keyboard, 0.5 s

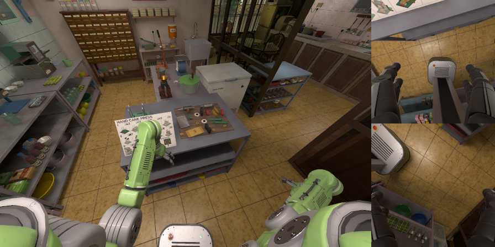R 554 771 173, 0 100 0, 66 0 75, 126, tips 18 -98 130, 18 98 132, -18 98 132, -18 -98 132. L -145 629 323, 0 100 0, 100 0 -1, 126, tips 18 74 147, 18 -74 147, -18 -74 147, -18 74 147. Base. Camera 843, 0 72 69, 100 0 0

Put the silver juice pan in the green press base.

R> f1 B 46 6 9.1
